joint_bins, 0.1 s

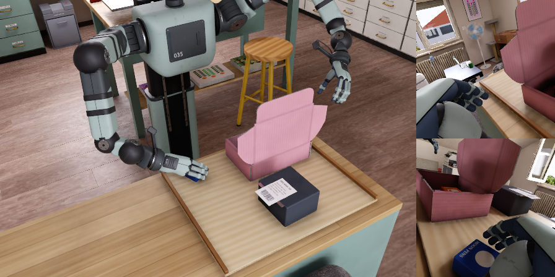R joints 113 29 -6 93 -57 -15 -35, 489 -171 912, -21 60 -78, 82 54 19, 70, tips 13 -2 104, 18 81 105, 3 81 105, -10 81 102. L joints 147 44 -20 102 -39 -19 -28, 510 314 1021, 6 -60 -80, -97 15 -18, 72, tips 12 3 105, 18 -81 105, 3 -82 106, -11 -82 102. Torso joints 751. Base. Camera 1296 -503 1683, -72 34 -60, 47 88 -5

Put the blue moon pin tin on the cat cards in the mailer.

127 128 128 127 128 128 128 222 128 128 128 128 128 128 128 128 128 128 128 128 128 128 128 128 128 128 128 230 128 128 128 128 128 128 128 128 128 128 128 128 128 128 128 128
